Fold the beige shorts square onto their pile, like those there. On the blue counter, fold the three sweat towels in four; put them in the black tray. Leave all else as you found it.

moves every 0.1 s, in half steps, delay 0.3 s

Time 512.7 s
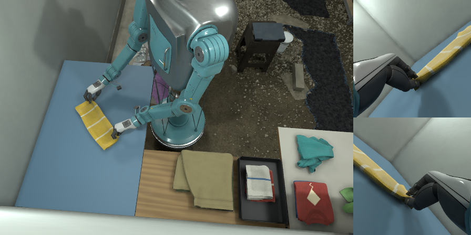C566 R379796412453579460440439449001t515534624i522550626m502550626e456723474 L421796358447579469568561540000t514466625i521452625m503450624e517725374

R500502500
hold
hold
hold
R500496500t503528489i497482491m503492495 L500496502t504471488i498517492m501506497
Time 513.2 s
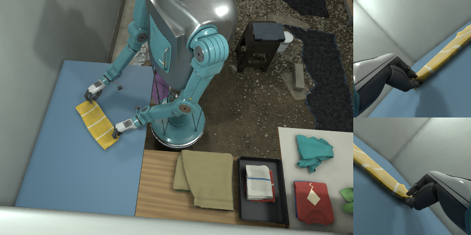C566 R379796412454579460440439449001t515534624i522550626m502550626e455723474 L421796358447579469568562540000t514466625i521452625m503450624e517725374

R500494500t501510496i499499498m502505498 L500494502t502489495i500499499m501492500
R500494502t500489501i500518501m501521501 L502494500t501511500i500478502m501482501
R500492500t500481501i500525500m501525500 L500492500t501519500i500472500m501478501
R500492500t500479500i499524499m502522499e503504516 L500492500t501521500i499473498m500482500
R500492500t500488500m501511499e501504516 L500494500t500512500i500487499m500487500
R500494502t500497500i499505500m501503500e503504512 L502494500t500503500i500496500m500494500
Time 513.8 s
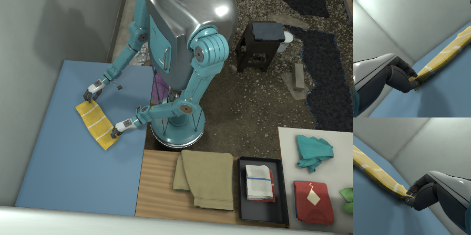C566 R379795412453579460440439449024t515527625i522564626m503567626e457724475 L421795358447579469568562540023t515473625i521435627m504435625e519726374

R500494500i500501500e504502507 L502494498
Rt500501500m500499500e501502506 L500496498t500499500i500501500
R500498500 Li500501500
hold
hold
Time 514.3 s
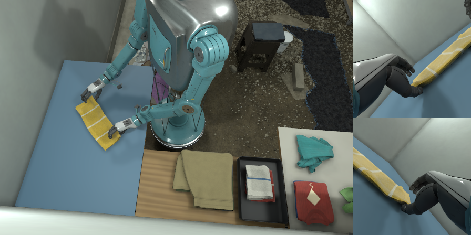C566 R379793412454579460440439449046t515516625i521578625m504578626e458724478 L422793358447579469568562540047t515484625i521422626m504423625e520726373

hold
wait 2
R508498507 L511496506
R517494515 L523492513
R528484525 L535482519
R533472528 L537472521
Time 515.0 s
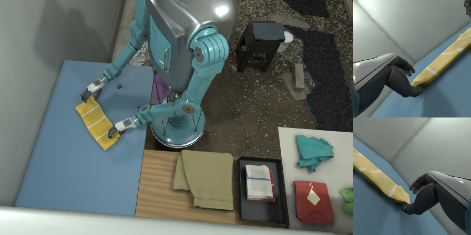C566 R380793412453579460440439449046t515516624i521578625m504577625e459725479 L422793359447579469568562540046t515484624i521423625m504423625e521726373

R527464523503500497500 L526466515503504493500
R517462515509500492500 L508464509507508486500e543498491
R508458509512500487500 L496458501508514482500e530496479
R504454507511500485500 L494454499510516479500e522494469
R506450507513500485500 L492448500510518478500
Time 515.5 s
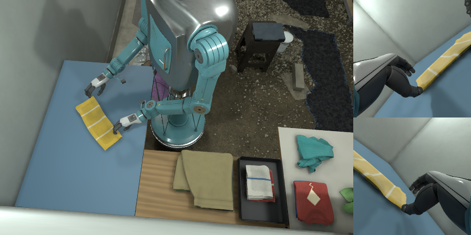C566 R386786418456582463438442447046t515516624i521578625m504577625e470727491 L429786363450582473572557539046t515484624i521423625m504423625e534727374

R508450509513500485500 L492448500510520478500
R510458508511500485500 L494458501506522478500
R508466509510500488500 L498468498504524481500
R509470512508500490500 L499470496502526481500
R512468516508500490500 L497468495502526481500
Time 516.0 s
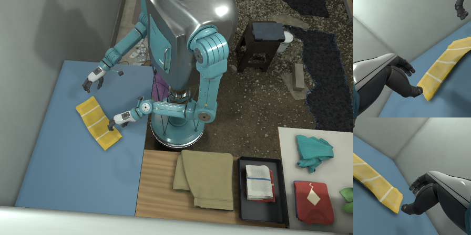C566 R389774421467590472431457441046t515516624i521578625m504577625e467726502 L428774363463592486587539529046t515484624i521423625m504423625e536723359

R514466517508500490500 L496466493502524481500
R514464519508500490500e486490530 L496466493503524483500
R517462521508500490500 L496464491503524483500
R520460524508500490500 L496460489502524481500
R522460526508500490500 L497458488502526481500
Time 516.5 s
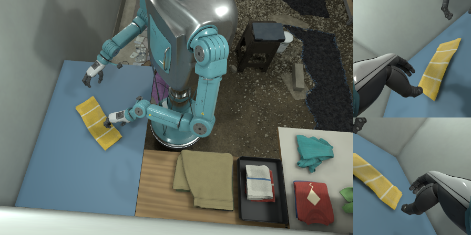C566 R392766425476595480428468439046t515516624i521578625m504577625e465725508 L428765362476597494597524509046t515484624i521423625m504423625e530713340

R520458528508500490500 L497458488502526481500
R522456528508500490500 L496456489502524481500
R522458528508500490500 L496456489503524483500
R520464524509500492500 L498464490501520485500
R514474517507500494500 L498474492502514489500
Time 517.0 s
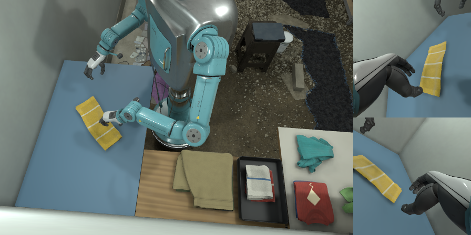C566 R398755432484598487425479437046t515516624i521578625m504577625e463722515 L427755359492600499599508486046t515484624i521423625m504423625e521700327

R506486509 L499486496
R501494504500500498500
hold
L500500500500500500500
hold
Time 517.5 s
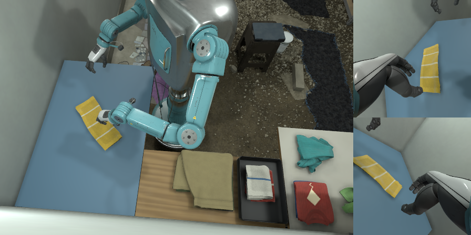C566 R402749436489599491424485436046t515516624i521578625m504577625e461721518 L427749358500600500597500476046t515484624i521423625m504423625e517694323

B500502497
B502506487
B504513474
B506520461
B508525449
B509529439
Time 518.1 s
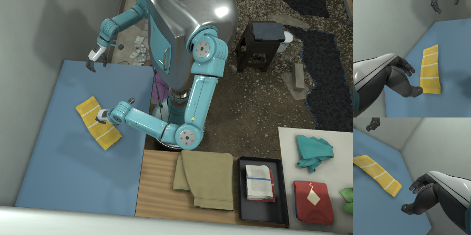C566 R402749438489599491422485439046t515516624i521578625m504577625e465721517 L424749359500600500596500472046t515484624i521423625m504423625e513694320

B510533432
B511535429
L500500498 B512535427
B512535428
R498502500 B511533432
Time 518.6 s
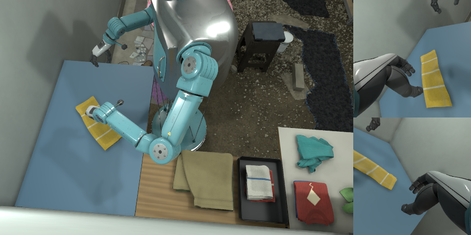C566 R407749447487599494410485459046t515516624i521578625m504577625e486721508 L410749364500600500587500450046t515484624i521423625m504423625e487694306

B510529439
B508525448
B506520459
B504514471
B502507485
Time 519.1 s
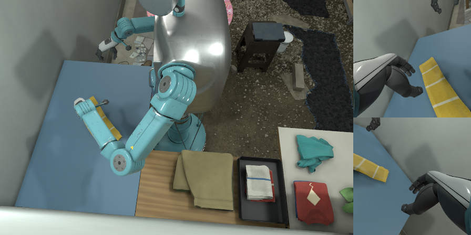C566 R413749454486599497403485483046t515516624i521578625m504577625e506721494 L396749373500600500572500430046t515484624i521423625m504423625e456694298

hold
hold
hold
hold
hold
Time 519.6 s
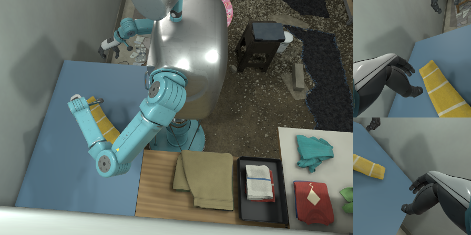C566 R415749456486599498402485488046t515516624i521578625m504577625e509721491 L393749376500600500568500427046t515484624i521423625m504423625e450694298

R500504500 L500504500
R500516500e502516498 L500516500e505526503
R500534500e501536496 L500532500e507550505
R500548500e501548496 L500548500e508564507
R500554500e503548493 L500556500e508566507
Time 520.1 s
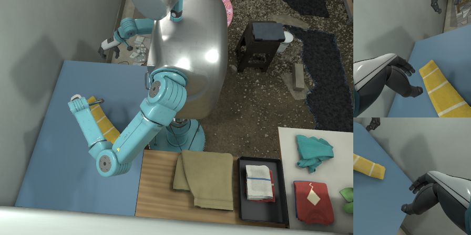C566 R415750456485599498402485488046t515516624i521578625m504577625e509722490 L393750376500600500568501427046t515484624i521423625m504423625e450696298

R500554500e503546493 L500556502e508562507
R500546500e501544496 L500546500e503556503
R500542500e500544498 L500542500e502552502
R500542500e500544498 L500542500e502552502
R500540500e500544498 L500540500e503554503
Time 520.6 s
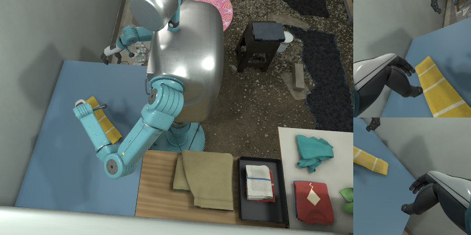C566 R415764455486599498402485488046t515516624i521578625m504577625e510734489 L393763376500600500568500427046t515484624i521423625m504423625e452712299

R500530500e498544498 L500528500e500552502
R500516500e498532498 L500516500e500536502
Le500516502
L500498500
hold
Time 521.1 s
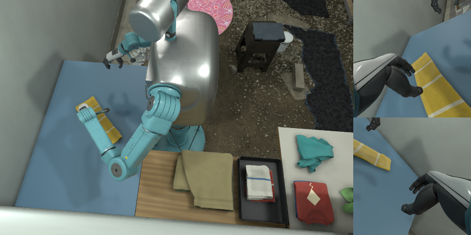C566 R415772455486599498402485488046t515516624i521578625m504577625e510745489 L393772376500600500568500427046t515484624i521423625m504423625e452725299

hold
hold
L498510502t500504500i500496500m500496500
L497518505500502500500t500509500i500491500m500491500
L493528508500504500500m500491500
L492534510500506500500
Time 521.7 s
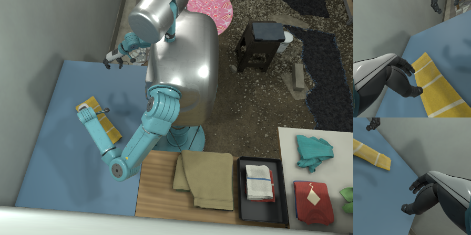C566 R415772455485599498402485488046t515516624i521578625m504577625e510745489 L393772376500600500568501427047t515484624i521422626m504422625e453726300

L492538510500506500500
L494540509500506500500
L495540507500506500500
L495540505500506500500
L497540505
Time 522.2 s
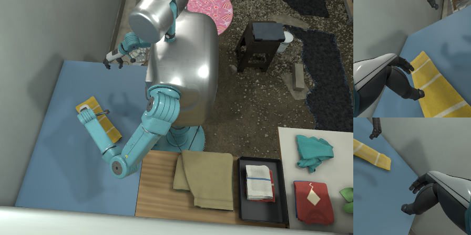C566 R415772455486599498402485488046t515516624i521578625m504577625e510745489 L391780378500600500565500424064t515492624i521414626m504414625e452728304

L498540502500502500500
L500540500
L500540500
L500534500
L500524500
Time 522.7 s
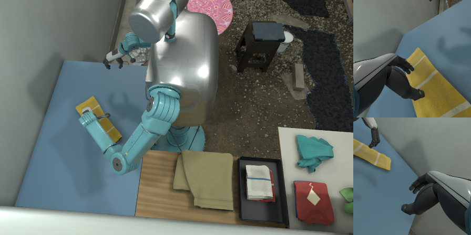C566 R415772455486599498402485488046t515516624i521578625m504577625e510745489 L390792379500600500562500421064t515492624i521414626m504414625e452731307

hold
hold
L500500500
hold
hold
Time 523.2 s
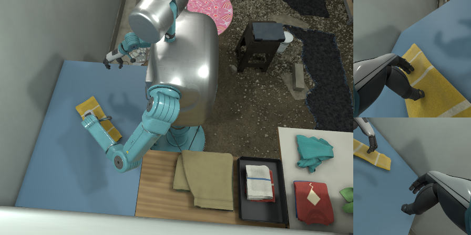C566 R415772455486599498402485488046t515516624i521578625m504577625e510745489 L390797379500600500562500421064t515492624i521414626m504414625e453732309

L500502500
L500504500
hold
L500504500
hold
L500504500
L500504500
hold
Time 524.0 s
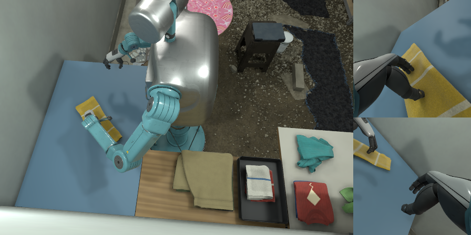C566 R415772455486599498402485488046t515516624i521578625m504577625e510745489 L390798379500600500562500421064t515493624i521414626m504414625e453732309

L500504500
hold
L502504500
hold
Lm500500501
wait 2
Lt500495500i500504500m500505500
L500506498
Li500505500m500505500
Lt500495500i500505500m500505500
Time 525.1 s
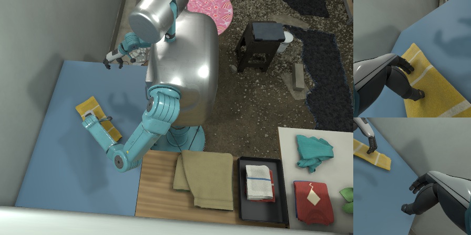C566 R415772455486599498402485488046t515516624i521578625m504577625e510745489 L390798379500600500562501421063t515493624i521415625m504414626e453732309

Li500505500m500505500
Lt500496500i500505500m500505500
Lt500496500i500505500m500505500
L502506500t500496500i500505500m500505500
Lt500495500i500505500m500505500
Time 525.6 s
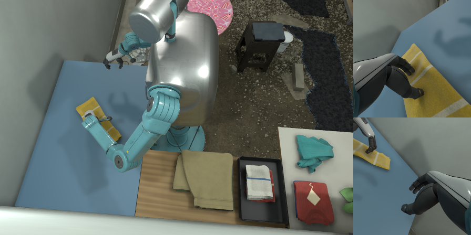C566 R415772455486599498402485488046t515516624i521578625m504577625e510745489 L390798379500600501562501421051t515488624i521422626m504422625e453732309

Lt500495500i500506500m500505500
Lt500495500i500505500m500505500
L502506498t500495500i500506500m500505500
Lt500495500i500506500m500505500
Lt500495500i500506500m500505500
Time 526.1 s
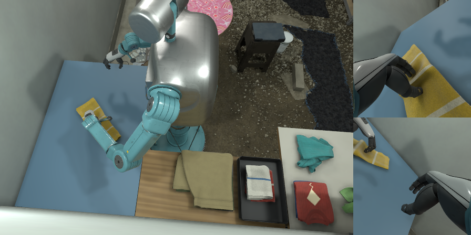C566 R415772455486599498402485488046t515516624i521578625m504577625e510745489 L390798379500600501562501421040t515483624i521428626m504428625e453732309

Lt500495500i500506500m500505500
Lt501494500i500506500m500505500
Lt501494500i500507500m500505500
Lt500493499i500507499m500505500
Lt500493499i500507499m500505500
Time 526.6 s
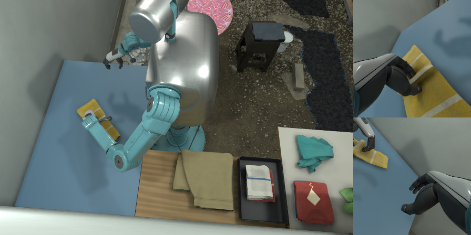C566 R415772455485599498402485488046t515516624i521578625m504577625e510745489 L390798379500600501562501421028t515479625i521436626m504435625e453732309

Lt500493499i500507499m500505500
L502506498t500494500m500505500
Lt500497500i500506500m500505500
Lt501500500i500507500m500505500
L502506498i500508499m500506500
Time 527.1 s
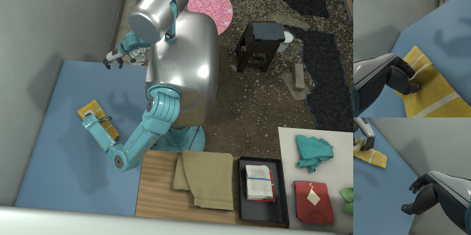C566 R415772455485599498402485488046t515516624i521578625m504577625e510745489 L390798379500600501562501421016t515473624i521443626m504442625e453732309

Lt500499500i500509498m500506500
Lm500506500
Lm500507499
Lt500485497i499509497m500504498
Lt502473492i498515493m501507495
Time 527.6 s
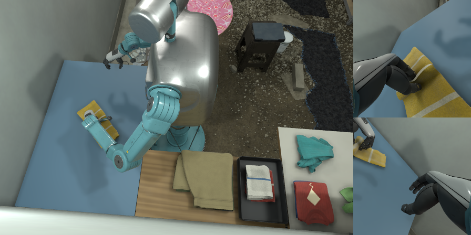C566 R415772455486599498402485488046t515516624i521578625m504577625e510745489 L390798379500600501562501421011t516475625i521450626m504448626e453732309

Lt503464487i497521489m501510493
L502504498m501510494
L502504498
hold
L502506500i497521489
Lm498510495
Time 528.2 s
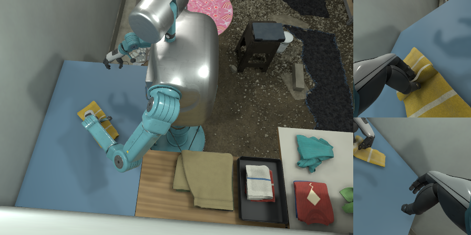C566 R415772455486599498402485488046t515516624i521578625m504577625e510745489 L390798379500600500562500421006t516472625i521451625m506451625e453732309

hold
Lt503467487
L500506498m501511494
hold
hold
Lm497510495
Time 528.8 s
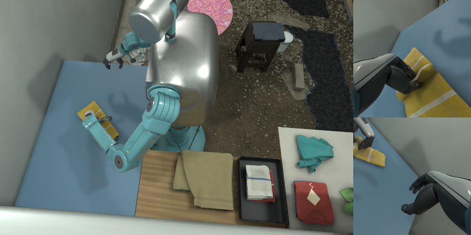C566 R415772455485599498402485488046t515516624i521578625m504577625e510745489 L391798379500600500562500421005t515472625i521451625m503451625e453732309

hold
hold
hold
hold
hold
